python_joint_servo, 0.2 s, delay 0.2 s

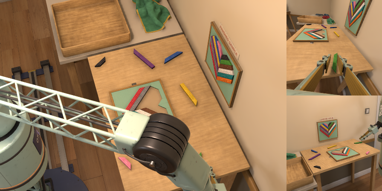R joints 40 77 83 -125 -67 20, 746 -275 868, 21 81 -54, 97 -26 -1, 32. Torso joints 349. Camera 363 -850 2343, 15 56 -82, 95 -30 -3
arm.servo_j([0.706, 1.344, 1.449, -2.181, -1.174, 0.350])
arm.gripper.move(0.032)
torso.move(0.349)

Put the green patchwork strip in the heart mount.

arm.servo_j([0.716, 1.340, 1.460, -2.154, -1.154, 0.340])
